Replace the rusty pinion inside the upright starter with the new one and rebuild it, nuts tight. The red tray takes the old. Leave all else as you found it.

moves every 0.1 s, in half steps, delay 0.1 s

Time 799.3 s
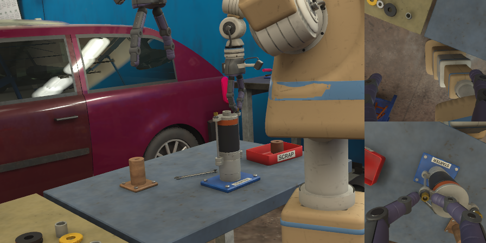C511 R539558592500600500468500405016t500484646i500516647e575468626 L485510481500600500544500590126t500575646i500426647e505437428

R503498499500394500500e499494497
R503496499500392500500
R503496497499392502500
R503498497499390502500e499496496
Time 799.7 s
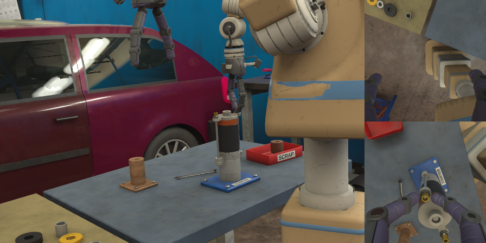C511 R539558592500600500545499411016t500484646i500516647e575467626 L485510481500600500544500590126t500575646i500426647e505437428

R503498499500392500500
R503498499502390501500
R501498498502392501500
R503498499500392500500e497496497
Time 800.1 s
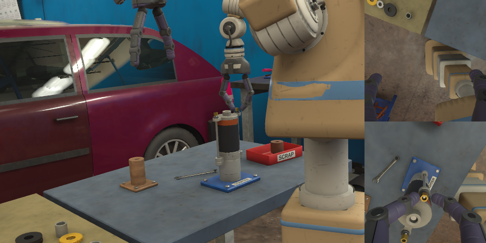C511 R539558592500600500598500482016t500484646i500516647e575466626 L485510481500600500544500590126t500575646i500426647e505437428

R503498499500394500500
R502498501500392500500
R503498499500392500500e499496497
R501496498500392500500
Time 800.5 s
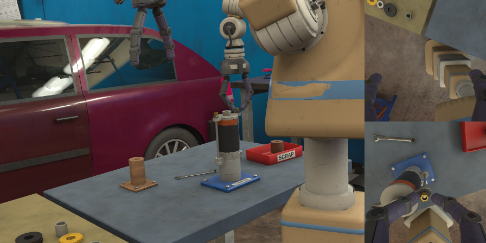C511 R539559592501600500587499548016t500484646i500516647e575465625 L485510481500600500544500590126t500575646i500426647e505437428

R501496498499390502500
R501498498500392500500
R503500499500392500500e498496495
R503500499500392500500
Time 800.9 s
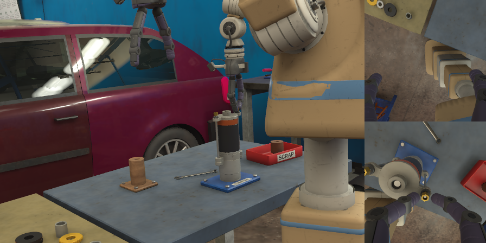C511 R539559592500600500516500599016t500484646i500516647e575464625 L485510481500600500544500590126t500575646i500426647e505437428

R503498499500390500500
R501498498500416500500
R501498498500460500500
R503498499500490500500
